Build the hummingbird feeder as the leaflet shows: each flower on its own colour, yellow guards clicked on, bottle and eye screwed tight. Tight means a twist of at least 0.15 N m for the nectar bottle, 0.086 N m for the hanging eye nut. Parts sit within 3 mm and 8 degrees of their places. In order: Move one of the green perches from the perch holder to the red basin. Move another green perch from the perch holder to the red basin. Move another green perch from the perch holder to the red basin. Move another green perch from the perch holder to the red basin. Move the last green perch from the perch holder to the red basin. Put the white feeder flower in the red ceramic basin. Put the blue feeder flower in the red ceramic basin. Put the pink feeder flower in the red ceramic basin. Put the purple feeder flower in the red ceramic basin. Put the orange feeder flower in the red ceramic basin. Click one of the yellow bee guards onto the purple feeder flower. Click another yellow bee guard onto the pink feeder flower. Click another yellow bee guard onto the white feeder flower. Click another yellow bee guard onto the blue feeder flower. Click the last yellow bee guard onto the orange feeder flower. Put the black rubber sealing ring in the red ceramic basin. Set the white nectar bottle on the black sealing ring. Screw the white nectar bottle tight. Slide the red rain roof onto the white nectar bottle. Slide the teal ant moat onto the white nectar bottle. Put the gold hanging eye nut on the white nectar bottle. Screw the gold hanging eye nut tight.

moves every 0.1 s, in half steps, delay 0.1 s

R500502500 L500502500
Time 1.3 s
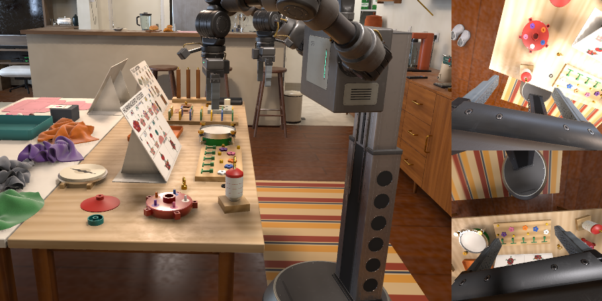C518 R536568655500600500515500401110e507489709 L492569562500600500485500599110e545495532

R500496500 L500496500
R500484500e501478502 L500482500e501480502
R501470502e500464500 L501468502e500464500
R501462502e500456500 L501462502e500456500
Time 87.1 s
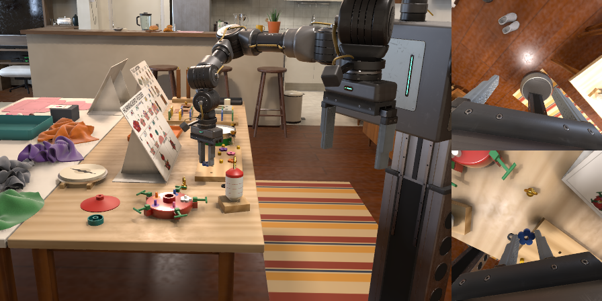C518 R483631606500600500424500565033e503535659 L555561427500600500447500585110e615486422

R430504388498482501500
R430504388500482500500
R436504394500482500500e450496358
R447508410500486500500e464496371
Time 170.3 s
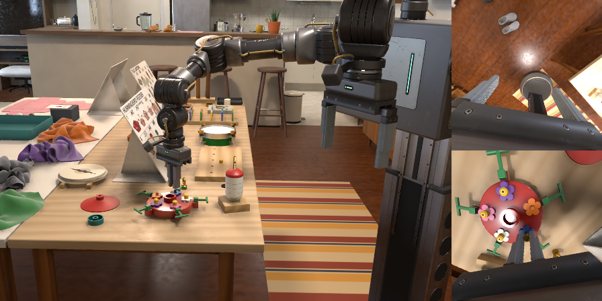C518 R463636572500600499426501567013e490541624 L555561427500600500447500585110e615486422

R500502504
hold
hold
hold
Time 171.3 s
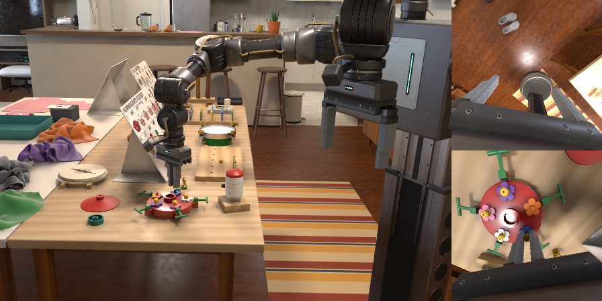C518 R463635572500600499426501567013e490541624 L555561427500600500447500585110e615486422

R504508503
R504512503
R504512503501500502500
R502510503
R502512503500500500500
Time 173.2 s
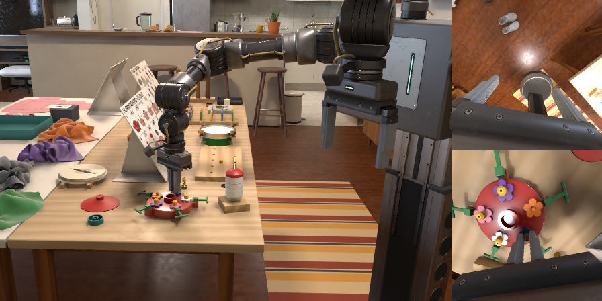C518 R463639572499600500426500567013e490543623 L555561427500600500447500585110e615486422

R504500503
R504498503
R504496503
R502496503
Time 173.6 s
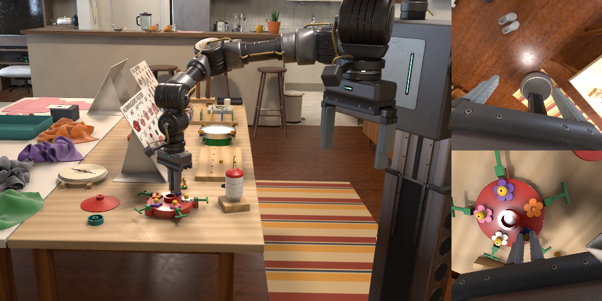C518 R463639572500600500426500567013e490543623 L555561427500600500447500585110e615486422

hold
hold
R500492504e493486472
R502488503
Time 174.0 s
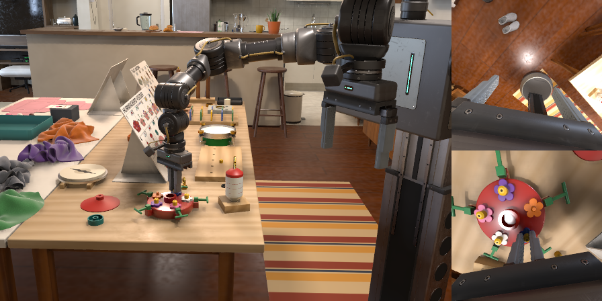C518 R463639572500600500426500567013e490543623 L555561427500600500447500585110e615486422

R501484502
R502486503
R502490503
hold
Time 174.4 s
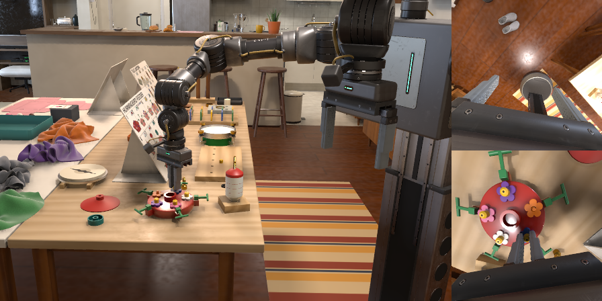C518 R463636572500600500426500567013e490541623 L555561427500600500447500585110e615485422

hold
hold
hold
hold
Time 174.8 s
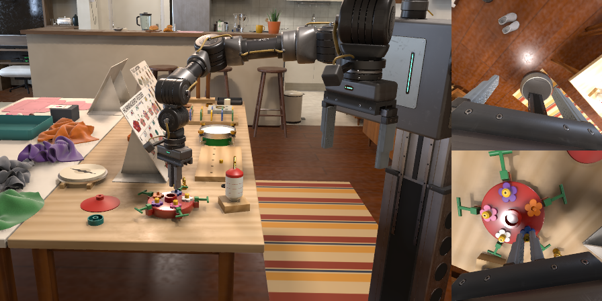C518 R463636572500600500426500567013e490540624 L555561427500600500447500585110e615485422

R501504506496500505500
R500506509492500507500
R501508511492500507500
R501510506
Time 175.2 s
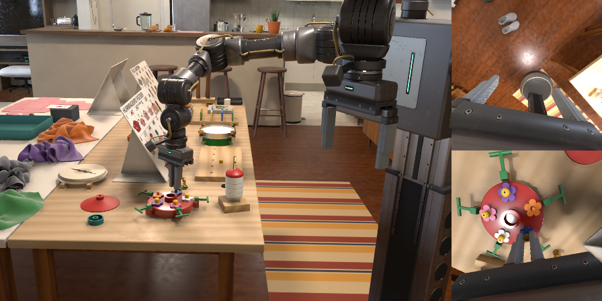C518 R463636573497600497426500567013e490541626 L555561427500600500447500585110e615485422

R502512503
R500512500
hold
hold
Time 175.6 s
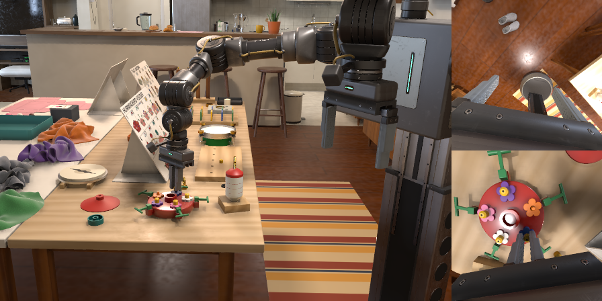C518 R463638573496600496426500567013e491542628 L555561427500600500447500585110e615485422

hold
R502506503
R502510503
R501514502
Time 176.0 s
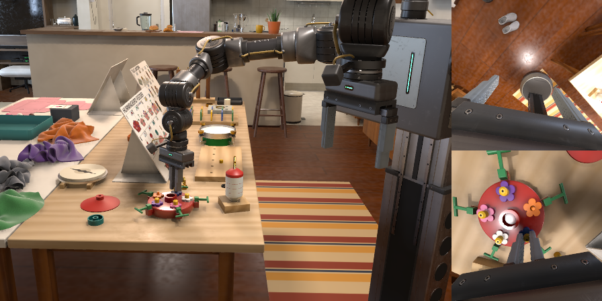C518 R464639573496600496426500567013e491542628 L555561427500600500447500585110e615485422

R499512503
R500512504
hold
R500506504
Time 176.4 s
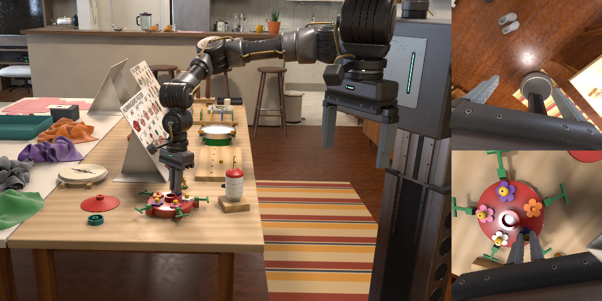C518 R464639573495600496426500567013e491543628 L555561427500600500447500585110e615485422

R500502504
R500498504
R500496504
hold
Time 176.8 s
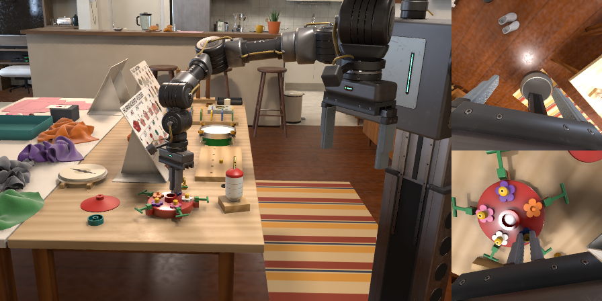C518 R463639573496600496426500567013e491542628 L555561427500600500447500585110e615486422

R502496503
hold
hold
hold
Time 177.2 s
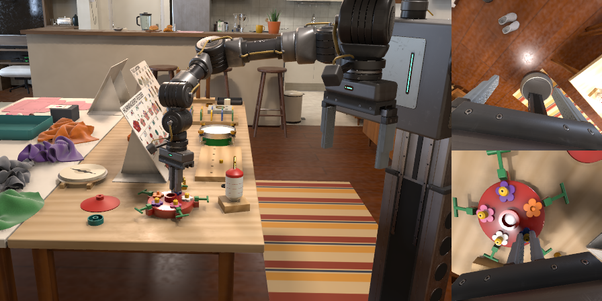C518 R463639573496600496426500567013e491542628 L555561427500600500447500585110e615485422

R502494503
R502488503
R502484503
R501484502
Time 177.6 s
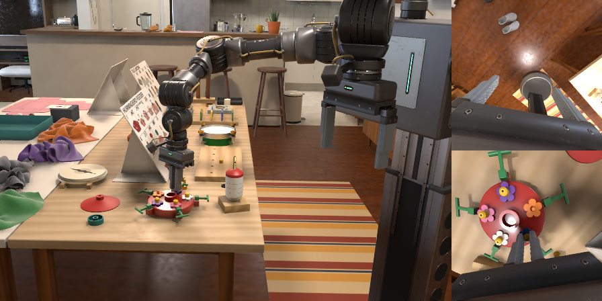C518 R464638573496600496426500567013e491542628 L555561427500600500447500585110e615485422

hold
hold
hold
R502500503
R503502505
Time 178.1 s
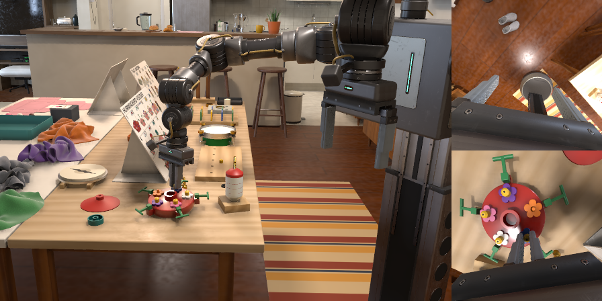C518 R463636573496600496426500567013e491541628 L555561427500600500447500585110e615485422

R503504505
R502504503
R501506502
R501508502
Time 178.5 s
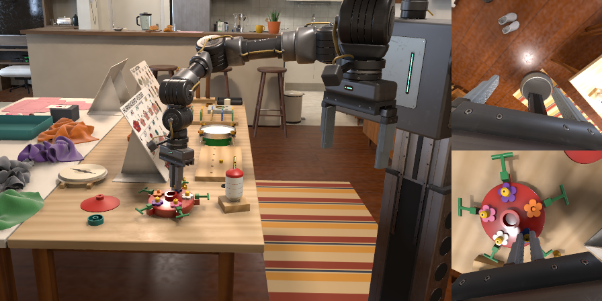C518 R464637573496600496426500567013e491541629 L555561427500600500447500585110e615485422

hold
R500504500
hold
hold
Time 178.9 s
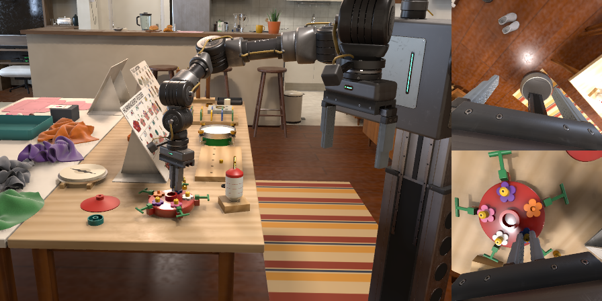C518 R464638574496600496426500567013e491542628 L555561427500600500447500585110e615485422

R501500497
R501502497
R501506497
R499510498
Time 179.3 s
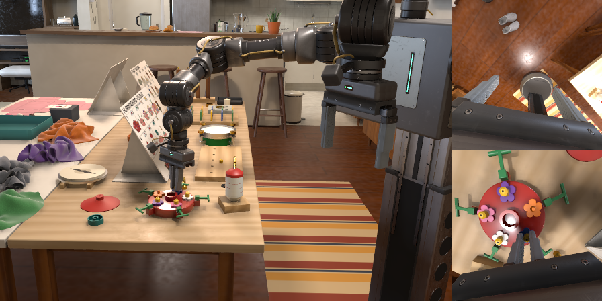C518 R464639574496600496426499567013e491542628 L555561427500600500447500585110e615485422

R499514498
R502512499
R502512499
R502508499
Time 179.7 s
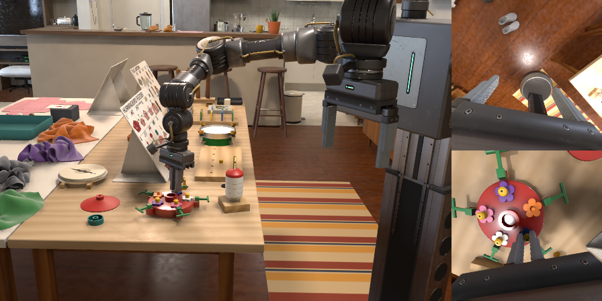C518 R464639574495600496426499568013e491543628 L555561427500600500447500585110e615485421

R502502499
R502496499
R502494499
R502494499
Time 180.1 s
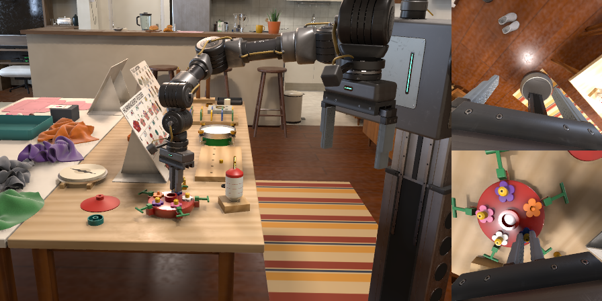C518 R464639573496600496426500567013e491542628 L555561427500600500447500585110e615486422

hold
hold
hold
R501494502
R501488502
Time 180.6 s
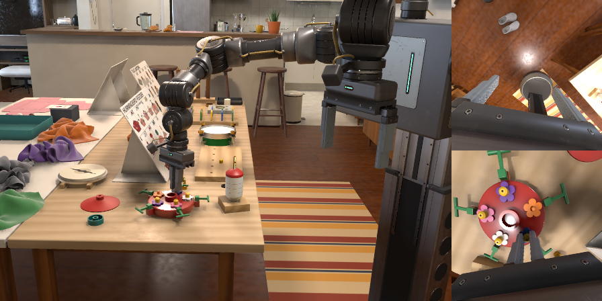C518 R464639573496600496426500567013e491542628 L555561427500600500447500585110e615485422

R501484502
R502484503
hold
R500496504499500498500
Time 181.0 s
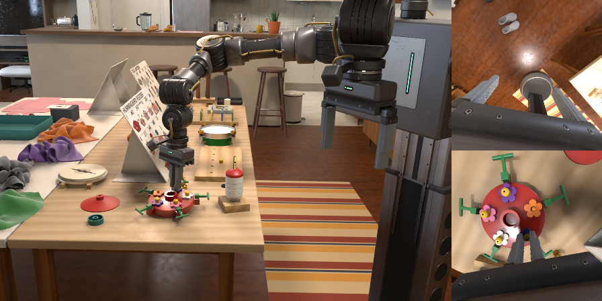C518 R464636573496600496426499567013e491541629 L555561427500600500447500585110e615485422

hold
hold
hold
R504500503496500505500
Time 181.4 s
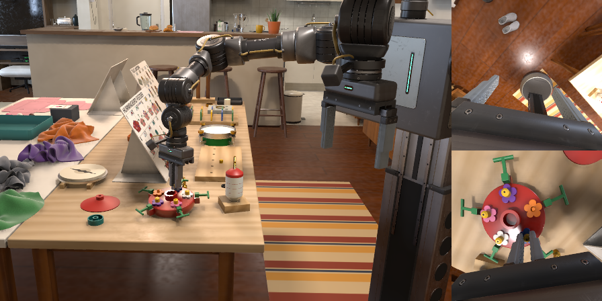C518 R464636573497600496426500567013e491541628 L555561427500600500447500585110e615485422

R505502504491500508500
R503504505492500507500
R500506504
R502508503
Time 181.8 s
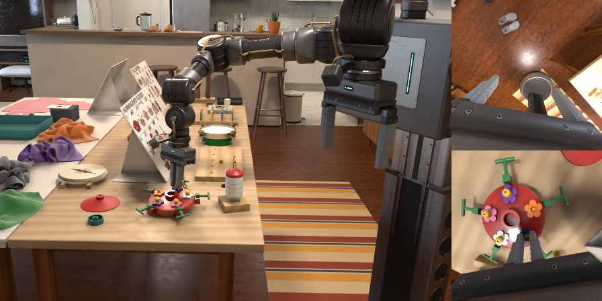C518 R464637573493599492426500567013e492542632 L555561427500600500447500585110e615485422

R501508502
R502506499
hold
hold
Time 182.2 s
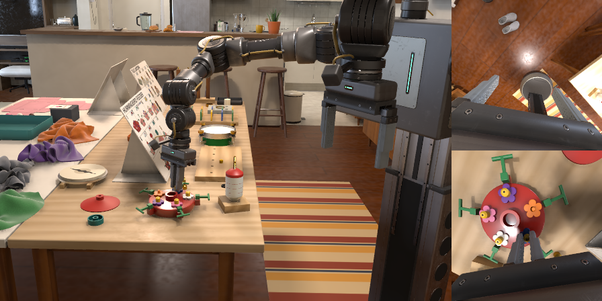C518 R464638574493599492426500567013e492542632 L555561427500600500447500585110e615485422

hold
R500504500
R500510500
R502514499
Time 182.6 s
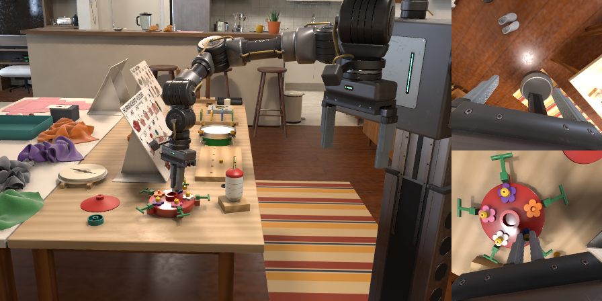C518 R464639574493599492426500567013e492543632 L555561427500600500447500585110e615485422

R502516499
R500514500
R500512500
R500506500
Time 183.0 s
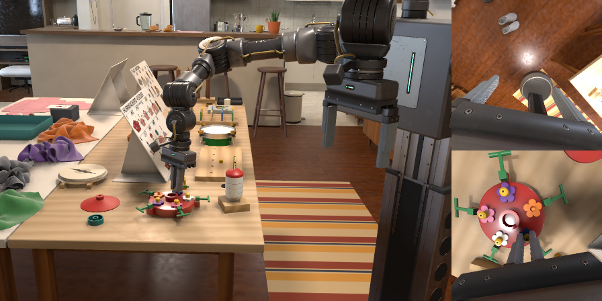C518 R464639574492599492426499567013e492543632 L556561427500600500447500585110e615485421

R500498500
R500494500
R502492499
R503494501
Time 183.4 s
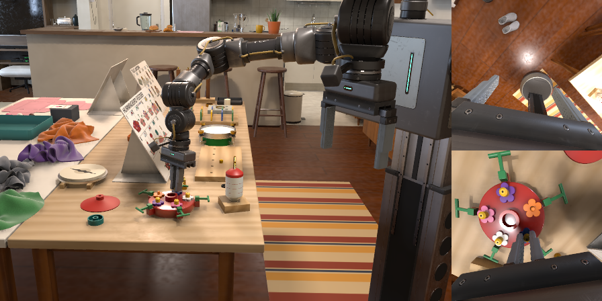C518 R464639574493599492426500567013e492543632 L555561427500600500447500585110e615486422

hold
hold
hold
R501494502
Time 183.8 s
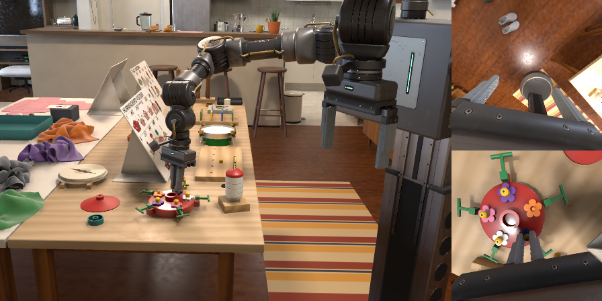C518 R464638573493599492426500567013e492542632 L555561427500600500447500585110e615485422

R501488502
R502484503
R502484503
hold
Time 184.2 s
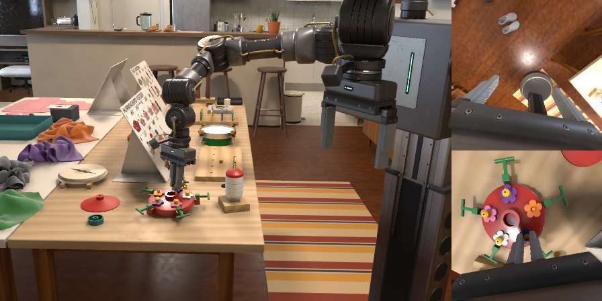C518 R464636573493599492426500567013e492542632 L555561427500600500447500585110e615485422

hold
hold
hold
hold
R503502505
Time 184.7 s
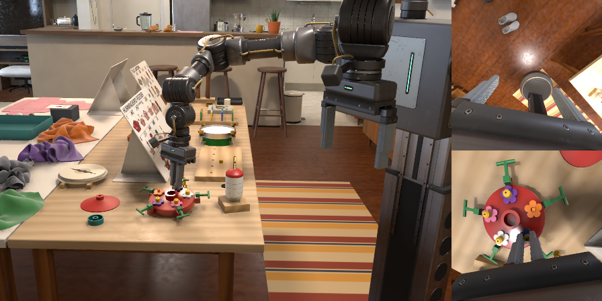C518 R464636573493599492426500567013e492541633 L555561427500600500447500585110e615485422

R504504507
R504506507
R503506505
R502508503
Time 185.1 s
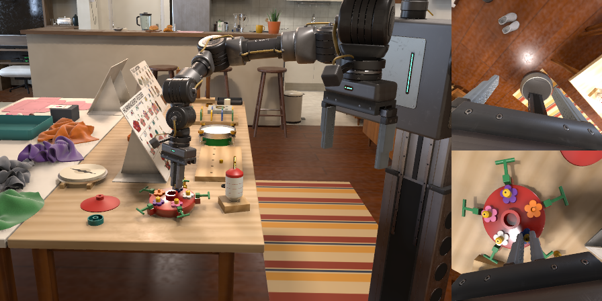C518 R464636574492599492426500567013e492542633 L555561427500600500447500585110e615485422

R501510502
hold
hold
hold
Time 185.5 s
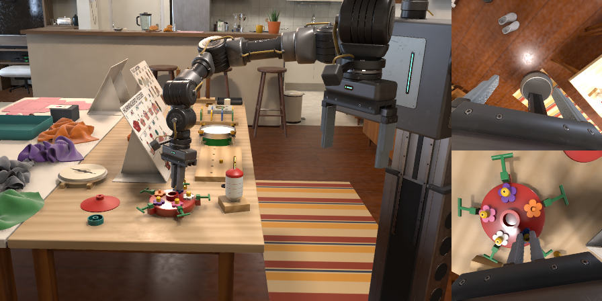C518 R464638574493599492426500567013e492542633 L555561428500600500447500585110e615485422

R500502500494500501500
R501504502490500503500
R500504504489500504500
R500502504489500504500
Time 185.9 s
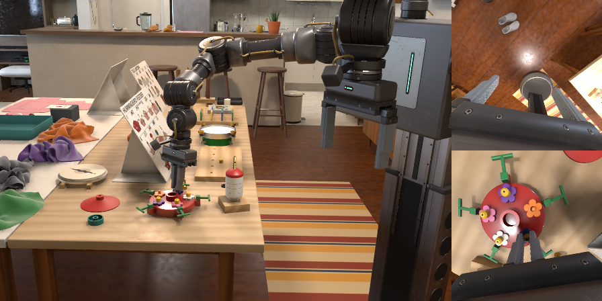C518 R464639574491599488426501567013e493543637 L555561427500600500447500585110e615486421

R502502503493500504500
R502500503497500502514
R501498502500500500512
hold
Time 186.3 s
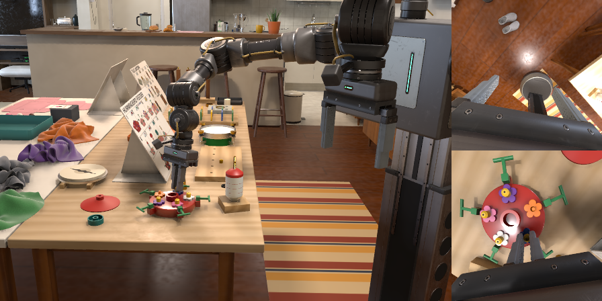C518 R464639574489598484426503567020e494543639 L555561427500600500447500585110e615485421

R502502503500500500500
R500502504
R500492504
R503480501500502500500
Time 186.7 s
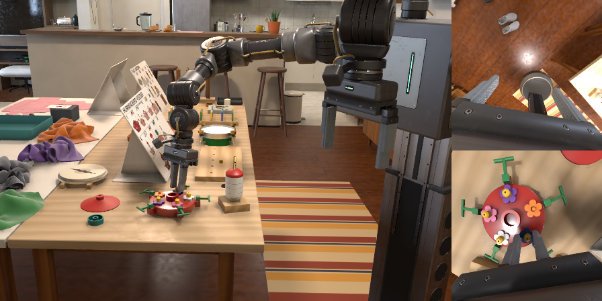C518 R464638575490598485426503567025e494543639 L555561427500600500447500585110e615485421

R511476491504516495500
R523480480510532490500e476480433
R536488466515544485500e471488404
R541496459516548484500
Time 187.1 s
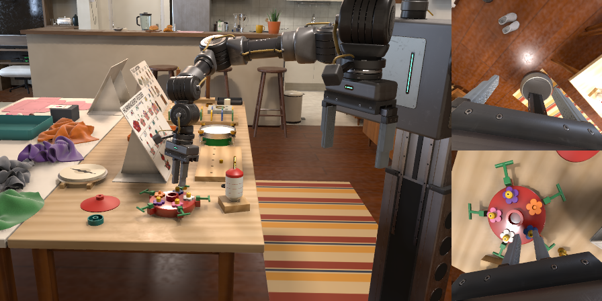C518 R467634573491599488434503575025e493541636 L555561428500600500447500585110e615486422

R537502463515542485500
R529504474509530488500
R516502488
hold
